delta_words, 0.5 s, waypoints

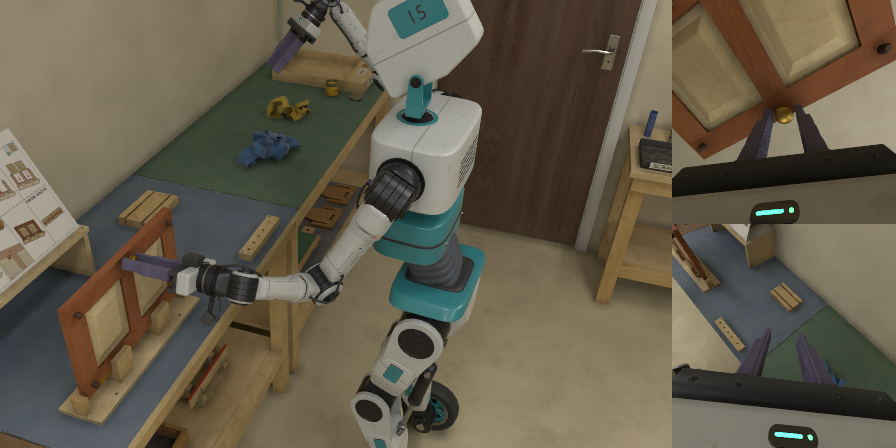R -167 753 1953, -62 74 -25, -38 -1 92, 44. L -419 911 1183, -95 0 31, -29 -36 -89, 39. Base. Camera 1194, 1 56 83, 100 -2 0

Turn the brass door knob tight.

R away 1 tipnear 1 L down 1 near 1 tipaway 4 tipright 1 close 39 B500500500
